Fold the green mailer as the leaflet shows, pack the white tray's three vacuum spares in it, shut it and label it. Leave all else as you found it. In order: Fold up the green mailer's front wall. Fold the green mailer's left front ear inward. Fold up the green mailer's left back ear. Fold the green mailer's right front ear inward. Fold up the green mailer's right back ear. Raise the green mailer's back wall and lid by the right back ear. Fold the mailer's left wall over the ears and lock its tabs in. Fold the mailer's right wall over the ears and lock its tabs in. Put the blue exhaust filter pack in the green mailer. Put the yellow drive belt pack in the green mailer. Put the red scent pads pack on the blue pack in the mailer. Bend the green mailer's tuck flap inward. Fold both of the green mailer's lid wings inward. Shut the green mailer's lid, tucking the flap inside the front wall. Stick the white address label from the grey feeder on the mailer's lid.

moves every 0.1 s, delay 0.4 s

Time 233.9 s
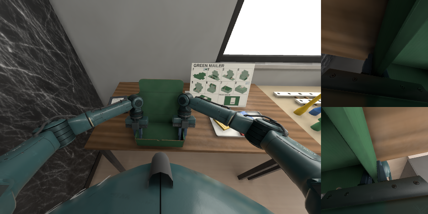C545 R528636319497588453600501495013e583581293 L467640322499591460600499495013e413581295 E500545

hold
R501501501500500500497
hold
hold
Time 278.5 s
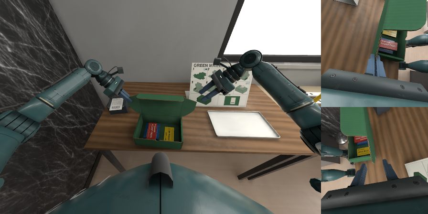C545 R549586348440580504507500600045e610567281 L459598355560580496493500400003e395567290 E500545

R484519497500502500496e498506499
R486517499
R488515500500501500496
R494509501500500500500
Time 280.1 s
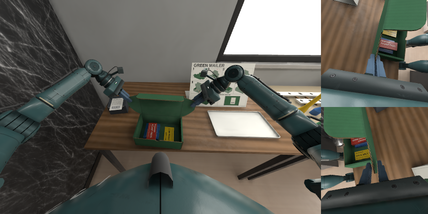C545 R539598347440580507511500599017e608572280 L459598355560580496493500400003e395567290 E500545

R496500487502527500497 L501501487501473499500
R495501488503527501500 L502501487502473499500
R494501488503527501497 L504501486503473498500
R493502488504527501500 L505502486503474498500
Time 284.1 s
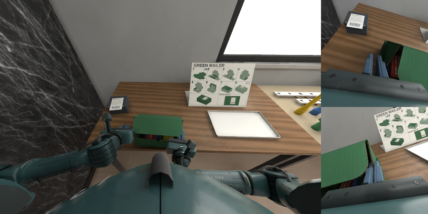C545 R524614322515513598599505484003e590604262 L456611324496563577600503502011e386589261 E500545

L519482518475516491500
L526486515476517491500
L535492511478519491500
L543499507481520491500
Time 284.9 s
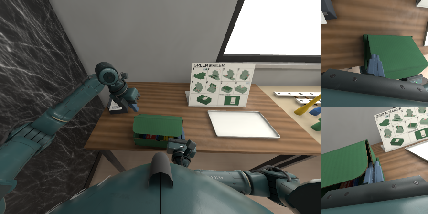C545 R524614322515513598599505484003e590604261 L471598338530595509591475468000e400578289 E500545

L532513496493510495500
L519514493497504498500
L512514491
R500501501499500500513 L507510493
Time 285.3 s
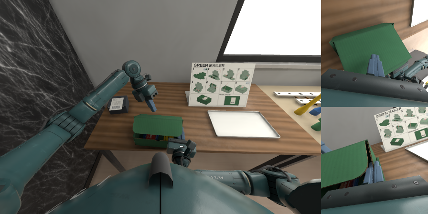C545 R524614322515513598599505484003e590604261 L494601339539589477574455451000e421577299 E500545

hold
L500503499500500500500
hold
R499499493498498499500
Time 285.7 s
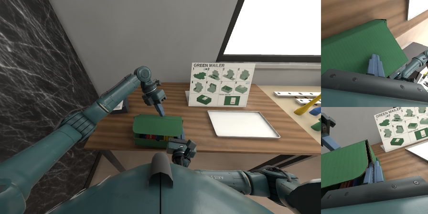C545 R524614322515513598599505484003e590604262 L502607336540587470570450449000e430579300 E500545

R497497481496493498500
R501497475491491498500
R509498481485494499500
R519501494478498500497e520485501
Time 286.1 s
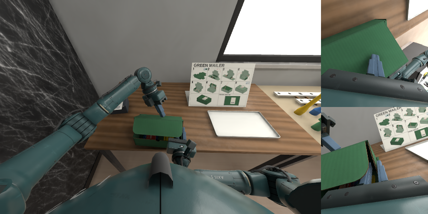C545 R524614322515514598599505484016e590604261 L502607335540587470570450449000e429580300 E500545

R527504506473503501500e519481508
R531504512471506502496e517480511 L500502500
R529502511470506504497e515481512 L500503500
R520496505470504507497e510484513 L500504499
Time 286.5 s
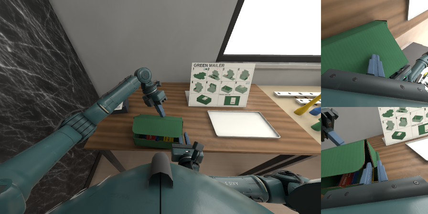C545 R526613314506531595600501494016e596602258 L502607335540587470570450449000e429580300 E500545

R506486495472502511500e504488514 L500504499
R495478486473501515500e498491514 L499504499
R488474481474500517500e498488517 L499506498
R480474480476498517497e499483523 L499507498
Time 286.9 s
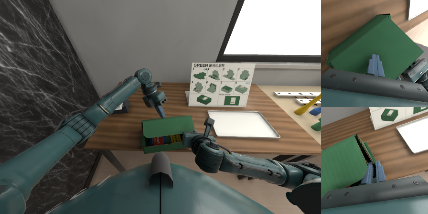C545 R538614318509567573599502486007e604594262 L502608335540587470570450449000e429580299 E500545

R472475480479497515500e496481528
R465482483486496511500e489482530
R459493489496495504500e480482535
R455501494504494499500e472483538
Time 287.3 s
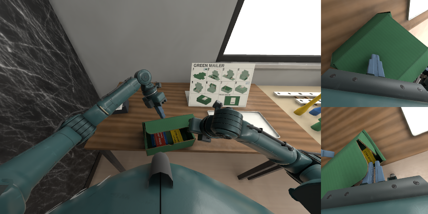C545 R535604312491590543597518482002e605589268 L502609335541586471570450449000e429581299 E500545

R454503496507494497500e465483538
R455504496508494497500e460488533 L500504499
R456504496508494497500e457488529
R466503497506495497500e467487523
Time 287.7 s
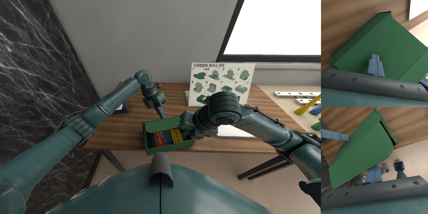C545 R520598306478593529595527485000e601581281 L502609335541586471570450449000e429581299 E500545

R483501499e484491512
R496501500501499500500
hold
hold
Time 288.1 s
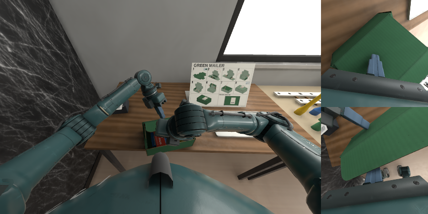C545 R502600304480590538597523497000e584575296 L502610335541587471570450449000e429581299 E500545

hold
R502496496498499500500 L500504498
R503492491497498500500e504489504 L500505497
R504491488497498500500e505483506 L501506496
R504491488497498500500e504487504 L501506496
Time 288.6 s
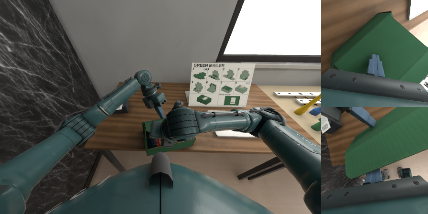C545 R499600304480590539597522498000e580573299 L502609335541587471570450449000e429581299 E500545

R503491488496498500500e503492503 L501506496
R503491489497498501500e503491502 L500507497
R502495493498498500500e502492502 L500507497
R501498498499499500500e501495501 L500507497
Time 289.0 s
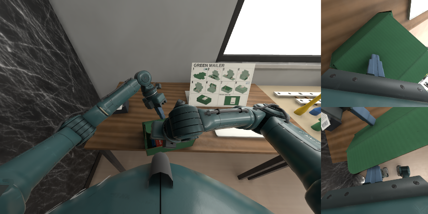C545 R500598301479591536597522500000e581569300 L502610334541587471570450449000e429582298 E500545

L500508497
R500500501 L500509497
R500504502e502498500 L501509497
R501508503e505497499 L500510497
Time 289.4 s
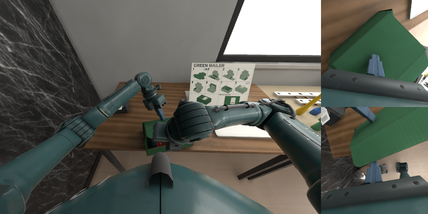C545 R501594296478592532597523502000e582565301 L502611333541586471570450449000e428582298 E500545

R501510505e505500498
R502510506e505503497
R502511507
R503510508
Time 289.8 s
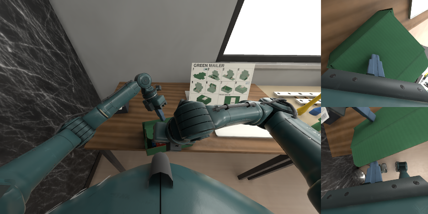C545 R502595296478592531597523502000e583565301 L502612333541586471570450449000e428583298 E500545

R503506508
hold
L500510496
hold
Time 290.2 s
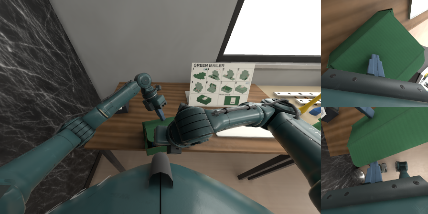C545 R502599295477593530597523503000e585565300 L502611333541586471570450449000e428583298 E500545

R502501506
R504501501498502500500
R505500496494501500500
R506498492493500500500
R505495491494500500500
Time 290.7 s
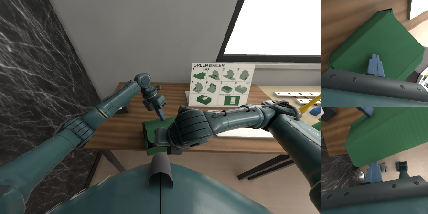C545 R502600295477593530597523503000e585566300 L502611333542586471570450449000e428583298 E500545

R502487495496500499500
R500481501
R498482509501500500500
R496487515503500500500
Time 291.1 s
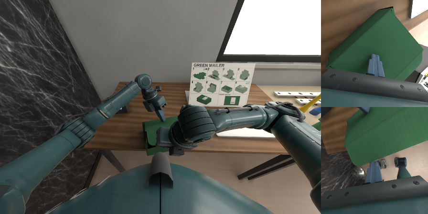C545 R504600292476595522597524501000e587566298 L502613332541586470570450449000e428583297 E500545

R495493519505500500500
R496500518505500500500
R498508509505500500500
R500513499505501500500
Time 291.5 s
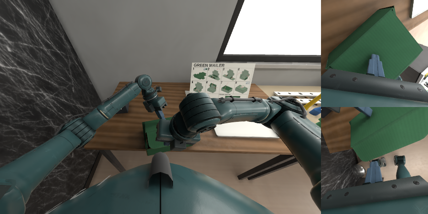C545 R504593294477595521597524500000e586563300 L502613332541586470570450449000e428583297 E500545

R501516495504500500500
R501517496503500500500
R501517498
R500517499
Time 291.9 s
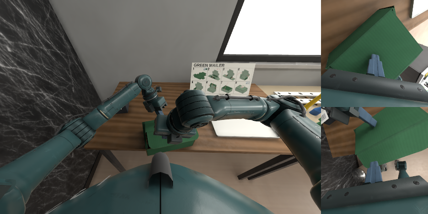C545 R502594299477593528597523502000e585562300 L502613332540586470570450449000e428583297 E500545

R500518502
R499517504e504504496
R500510503
R500503501
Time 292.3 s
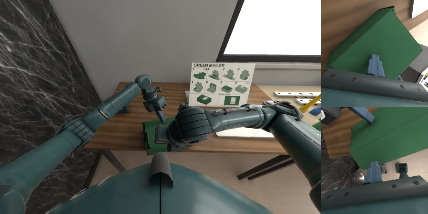C545 R503601298477592531597523503000e586566299 L502613332540587470570450449000e428583297 E500545

hold
hold
R499507503
R498514506
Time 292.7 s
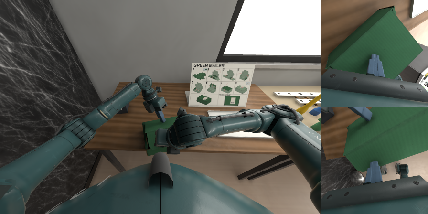C545 R503607299477592531597523503000e587569297 L502614332540587470570450449000e428584297 E500545

R498517510
R497514513
R497512515 L500503500
R496510516 L500505499
R498508510 L500506498
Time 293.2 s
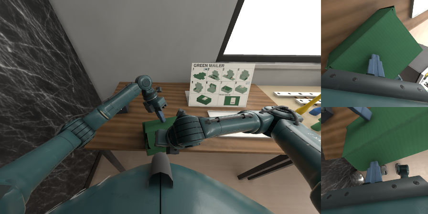C545 R502609300477592531597523503000e588570297 L502614332540587470570450449000e428584297 E500545

R499506504 L500506498
R500505500 L500507498
R500505500 L500508498
R500506500 L500508497
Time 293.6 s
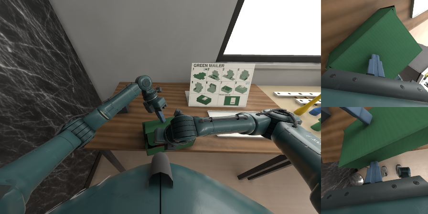C545 R501615306477592531597523503000e588572296 L502614332540587470570450449000e428584297 E500545

R500506500 L500508498
R500505500 L500509498
R500505500 L500509498
R500505500
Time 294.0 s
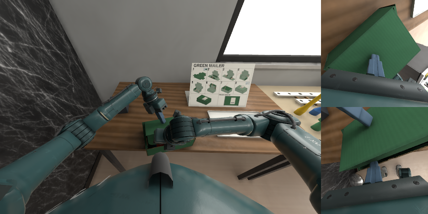C545 R501617306478592531597523503000e588573295 L502615331541586470570450449000e428585297 E500545

R500505500
R500503500
hold
hold
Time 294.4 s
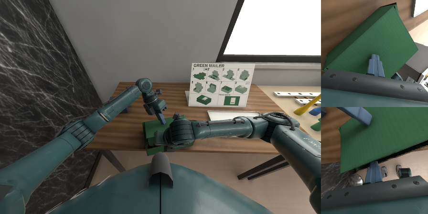C545 R501620306478592531597523503000e588574294 L503616331541586470570450449000e428585296 E500545

R501499490
R502500481
R499505479501499499500e494506500 L500507499
R496512482502499497500e488508502 L500511498
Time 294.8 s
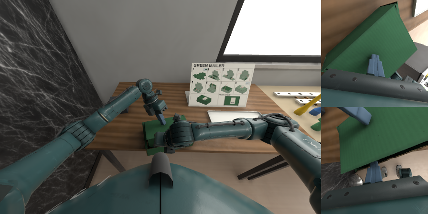C545 R501621305477592531597523503000e588575294 L503617330540586470570450449000e428585296 E500545

R493519489504498496500e484511502 L500512498
R491525496505497495500e483513500 L500511499
R490528499505497495500e482513500 L500511500
R491525500505498496500e482511499 L500511501
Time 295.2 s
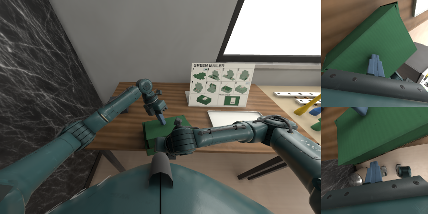C545 R501622299478592532597522503000e587577293 L503617330540587470570450449000e428586296 E500545

R494516499503499497500 L499511501
L499511500
hold
R501500501
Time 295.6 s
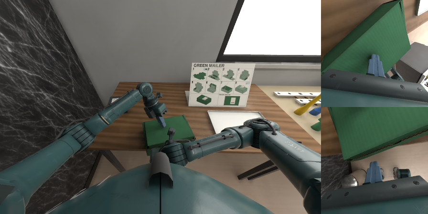C545 R498631296483591537599515508000e580582294 L503621329540586470570450449000e428587295 E500545

hold
hold
L498489501501500501500
R500500502 L494475502503501502509
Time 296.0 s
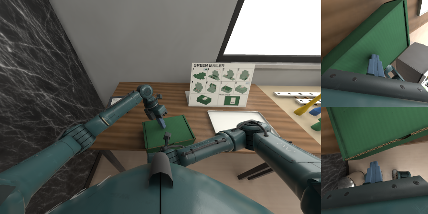C545 R496635296485591540599512509000e577584294 L503623330541586470569450449000e428588294 E500545

R499500507 L480476507510503506500
R498500513 L465489512517506511515
R496500516 L460497513521507513500
R496500517 L461498513522507513506
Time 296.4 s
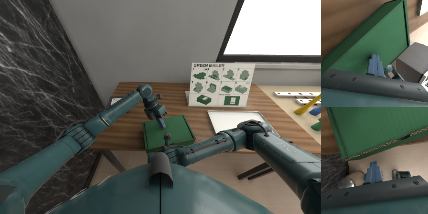C545 R496635296485591539599512509000e577583294 L502622329540587471570450448000e427588294 E500545

R496500516 L464498512522508513500e472487496
R496500517 L467498512522508514507
R496500518 L470499511522507514500
R496500518 L473499510522507513506
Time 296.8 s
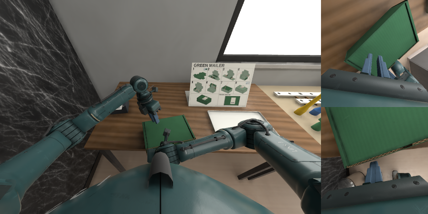C545 R496635301485591540599512509000e577582294 L490615334527596489571473435015e419582295 E500545

R496500517e498494505 L475498510522507513500
R497499514 L475499510522507513500
R502489502 L475500510522507513500
R508476489500499500500 L475499510522507513500
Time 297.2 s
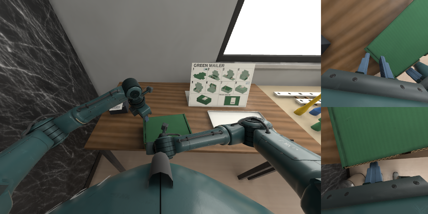C545 R494635308485591539599512509000e576581295 L476615338507598519564510424028e408578293 E500545

R519465489497495498500 L474498510522507513500
R529458498494491495500e527468505 L473499511522507514500
R538457510491488493500e535458503 L470499512522507514500
R543463521489486492500e537460497 L467498513522507513500
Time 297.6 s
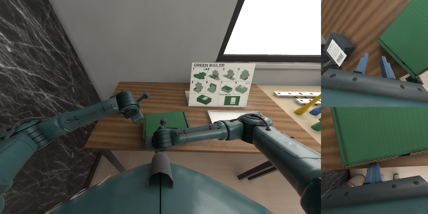C545 R493633313485591539599512509000e576578297 L465614343493586550551546427034e399576289 E500545

R545478535489486492500 L463497514522507513500
R546493546489487492500 L460497514522508513500
R546501552489487493500 L458497516522508513500
R546503554490487493500 L460498515520507512500e483492479
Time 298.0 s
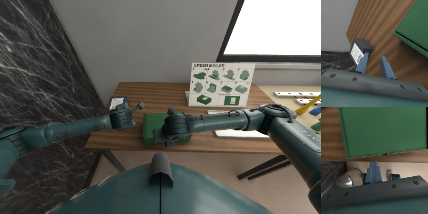C545 R504617311486594531598508520000e587567298 L453613348485563576532576443034e391575282 E500545

R546503553491487493500 L475499509513504507500
R543503549492488494500 L491499503
R527502531495492496500
R509501511
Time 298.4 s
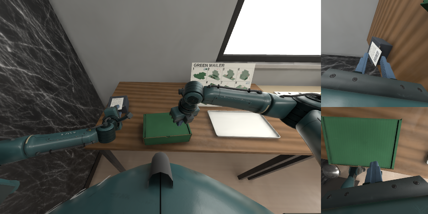C545 R524611329493599512593502538000e598557295 L436612354485533593510594469034e380572271 E500545

hold
hold
L500500500500500501500
hold
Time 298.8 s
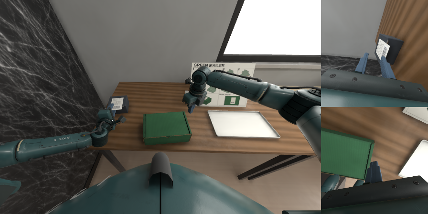C545 R541612348499600499586501552000e596554296 L430612356487521597503598479034e378571268 E500545

R500500500 L499508502500500500497
L496522504
L495529509500500500492
L495524514
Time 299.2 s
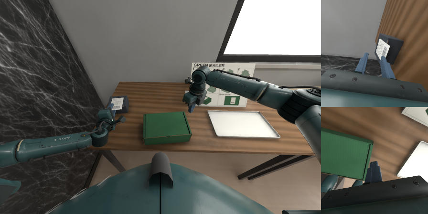C545 R541612348500600500585500552000e596554297 L430612356487521597503598479034e378571268 E500545

L496515519500500500488
L496509520
L498504516
L499501508
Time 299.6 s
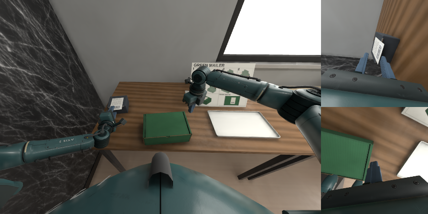C545 R541612348500600500585500552000e596554297 L429619358487521597503598480034e380574269 E500545

hold
hold
L500500500500500500478
hold
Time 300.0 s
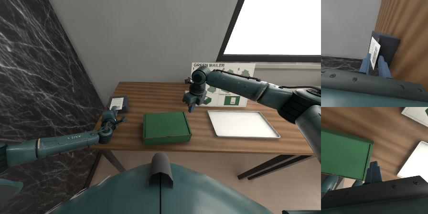C545 R541612348500600500585500552000e596554297 L427624366487520597503598480022e383576272 E500545

hold
hold
hold
hold
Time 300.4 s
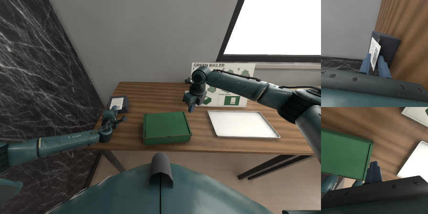C545 R541612348500600500585500552000e596554297 L427623367487521597503598480017e383577272 E500545

L500502499499500500500
hold
hold
L500493496e496493500
L501483492
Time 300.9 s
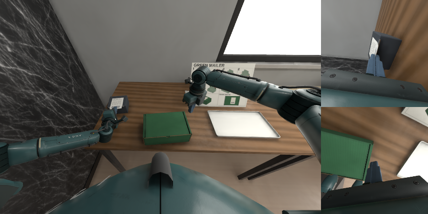C545 R541612348500600500585500552000e596554297 L427623367487520597503598480000e383577272 E500545

L502474486
L502469484
L502465481
L506465479
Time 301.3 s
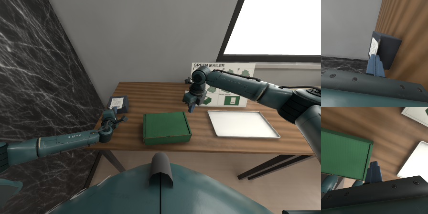C545 R541612348500600500585500552000e596554296 L427622366487520597502598480000e383576272 E500545

L518472479
L531482481e507503510
L546492482500501500500e519514521
L556498483e530524528
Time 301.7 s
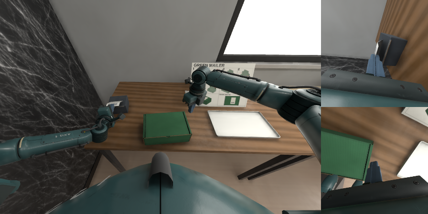C545 R541612348500600500585500552000e596554297 L428610359487521597502598479000e377570268 E500545

L560501483501501500500e538530529
L560501483501501500500e543529528
L560501482500501500500e548528525
L561501482500501500500e552526522
